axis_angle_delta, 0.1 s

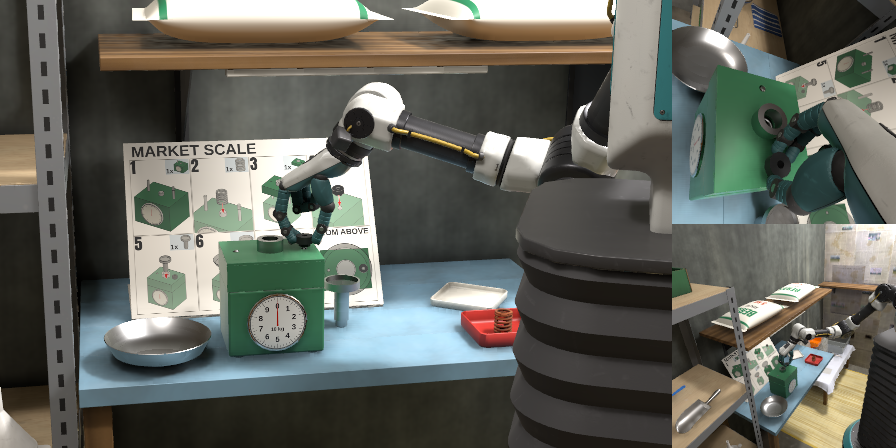R 519 -425 169, -1 0 -100, 100 -7 -1, 19, tips 14 30 124, 24 64 125, 6 63 123, -10 40 62, -21 39 56. Base. Camera 61 1148 620, 24 -94 -26, -97 -26 1

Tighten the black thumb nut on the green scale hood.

position: 0.1 0.0 0.0; rotation: 0.00 0.00 -1.00 19.6; gripper: 0.4; thumb: 0.4 2.4 -0.8; index: -0.2 -1.1 -0.3; middle: 0.0 -0.8 -0.3; ring: 0.0 0.0 -0.3; little: 0.0 0.1 -0.2
base: 0.0 0.0 0.0
